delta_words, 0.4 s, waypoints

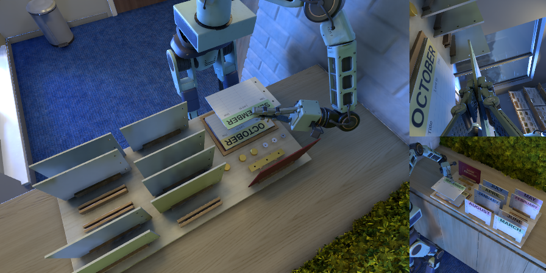R 190 571 412, -100 1 8, -1 -100 2, 3. Base. Camera 687, 2 87 49, 100 -3 0

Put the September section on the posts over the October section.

R right 4 down 14 near 1 tipaway 1 tipleft 1 close 3 B500500500
